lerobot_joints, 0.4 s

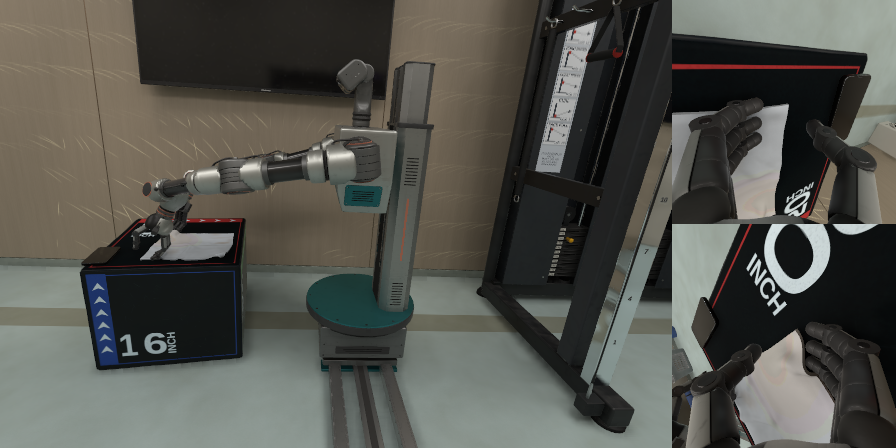R joints 71 17 -88 19 -61 50 -77, 833 -213 445, 40 41 -82, -33 -77 -54, 52, tips 0 -36 145, 23 33 147, 0 34 147, -23 33 147. L joints 80 -3 -107 27 -100 53 46, 801 49 441, 46 6 -88, 88 12 47, 52, tips 0 36 145, 23 -32 147, 0 -34 146, -23 -34 146. Torso joints 307. Base. Camera 203 1261 944, -7 -95 -29, -100 5 6
{"right_j1.pos": 71.4, "right_j2.pos": 17.3, "right_j3.pos": -88.3, "right_j4.pos": 19.0, "right_j5.pos": -61.2, "right_j6.pos": 49.6, "right_j7.pos": -77.3, "right_grip.pos": 41, "right_thumb_x.pos": 0.0, "right_thumb_y.pos": -35.6, "right_thumb_z.pos": 144.8, "right_index_x.pos": 23.0, "right_index_y.pos": 33.3, "right_index_z.pos": 147.0, "right_middle_x.pos": 0.0, "right_middle_y.pos": 33.6, "right_middle_z.pos": 147.2, "right_ring_x.pos": -23.0, "right_ring_y.pos": 33.3, "right_ring_z.pos": 147.0, "left_j1.pos": 80.4, "left_j2.pos": -2.7, "left_j3.pos": -107.0, "left_j4.pos": 26.7, "left_j5.pos": -99.9, "left_j6.pos": 52.9, "left_j7.pos": 46.5, "left_grip.pos": 41, "left_thumb_x.pos": 0.0, "left_thumb_y.pos": 35.8, "left_thumb_z.pos": 145.1, "left_index_x.pos": 23.0, "left_index_y.pos": -32.2, "left_index_z.pos": 147.0, "left_middle_x.pos": 0.0, "left_middle_y.pos": -33.7, "left_middle_z.pos": 146.3, "left_ring_x.pos": -23.0, "left_ring_y.pos": -33.7, "left_ring_z.pos": 146.3, "t1.pos": 306.9, "forward.pos": 0.0, "left.pos": 0.0, "turn_left.pos": 0.0}

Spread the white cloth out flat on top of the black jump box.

{"right_j1.pos": 72.0, "right_j2.pos": 16.9, "right_j3.pos": -87.4, "right_j4.pos": 15.0, "right_j5.pos": -59.9, "right_j6.pos": 52.1, "right_j7.pos": -80.7, "right_grip.pos": 42, "right_thumb_x.pos": 0.0, "right_thumb_y.pos": -36.6, "right_thumb_z.pos": 144.6, "right_index_x.pos": 23.0, "right_index_y.pos": 34.5, "right_index_z.pos": 147.0, "right_middle_x.pos": 0.0, "right_middle_y.pos": 34.7, "right_middle_z.pos": 147.2, "right_ring_x.pos": -23.0, "right_ring_y.pos": 33.9, "right_ring_z.pos": 146.6, "left_j1.pos": 82.8, "left_j2.pos": -0.7, "left_j3.pos": -106.9, "left_j4.pos": 30.1, "left_j5.pos": -99.7, "left_j6.pos": 54.5, "left_j7.pos": 47.3, "left_grip.pos": 43, "left_thumb_x.pos": 0.0, "left_thumb_y.pos": 36.6, "left_thumb_z.pos": 145.0, "left_index_x.pos": 23.0, "left_index_y.pos": -34.4, "left_index_z.pos": 147.2, "left_middle_x.pos": 0.0, "left_middle_y.pos": -34.9, "left_middle_z.pos": 147.3, "left_ring_x.pos": -23.0, "left_ring_y.pos": -35.4, "left_ring_z.pos": 147.3, "t1.pos": 306.9, "forward.pos": 0.1, "left.pos": 0.0, "turn_left.pos": 0.0}
